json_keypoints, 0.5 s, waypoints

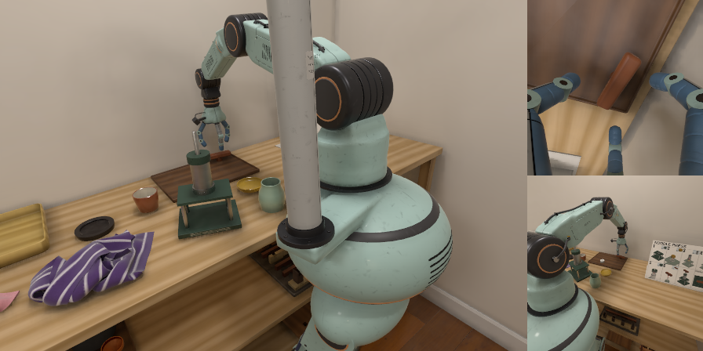R 660 -148 885, 0 0 -100, 93 -36 0, 88, tips 0 -52 147, 45 26 146, -45 26 146. Base. Camera -321 527 1300, 66 -61 -44, -70 -71 -7
{"arm": {"points": [659.1, -147.4, 1004.9, 608.9, -128.6, 884.6, 710.2, -167.2, 885.1], "thumb": [0.0, -52.4, 146.6], "index": [45.3, 25.7, 146.3], "middle": [-45.1, 26.1, 146.5]}, "base": [0.0, 0.0, 0.000]}

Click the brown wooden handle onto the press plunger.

{"arm": {"points": [661.3, -146.7, 957.7, 611.0, -128.1, 837.3, 712.9, -166.5, 838.1], "thumb": [0.0, -52.8, 146.6], "index": [45.6, 25.8, 146.3], "middle": [-45.3, 26.0, 146.2]}, "base": [-0.1, 0.2, 0.000]}
